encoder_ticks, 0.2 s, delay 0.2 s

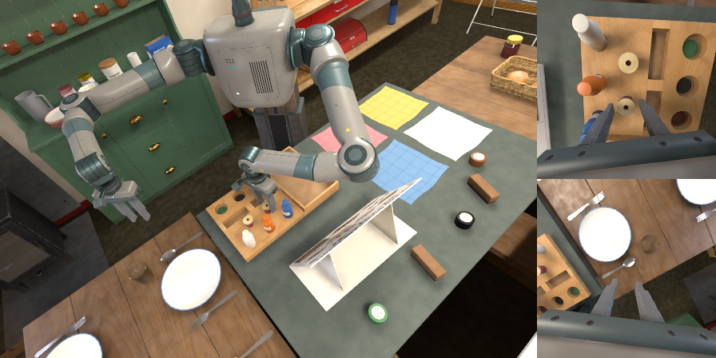R joints 87 55 -90 102 -93 88 -144, 604 -346 218, 1 0 -100, 19 -98 0, 41. L joints 72 23 -101 122 65 -84 73, 417 45 65, 0 0 -100, -49 -87 0, 58. Torso joints 792. Base. Camera 1026 367 985, -60 -28 -75, -21 96 -19
3036,2669,1028,3205,993,3047,413,41,2863,2311,898,3441,2793,1089,2880,58,792,0,0,2048

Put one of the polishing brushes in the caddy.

3036,2668,1027,3206,992,3047,414,41,2939,2358,965,3514,2900,1041,2907,58,792,0,0,2048
